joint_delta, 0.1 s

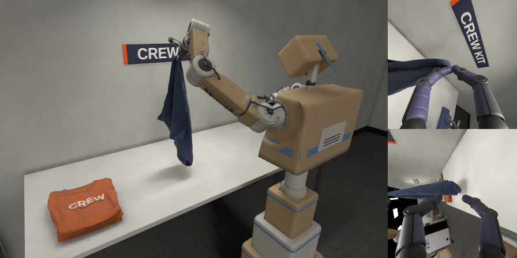R joints 73 62 -72 94 -32 25 -111, 514 -222 1163, 42 82 -39, -18 -34 -92, 39, tips 0 -28 146, 0 27 147. L joints 135 42 -85 71 -70 0 -92, 583 312 1517, 89 -23 -39, 25 -46 85, 0, tips 0 6 146, 0 -9 145. Torso joints 612. Base. Camera -554 991 1633, 77 -52 -37, -56 -83 1

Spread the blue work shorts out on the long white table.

R493502506505501495531501i500500500 L504503494488507543417500t500472482i500537476 B500500500
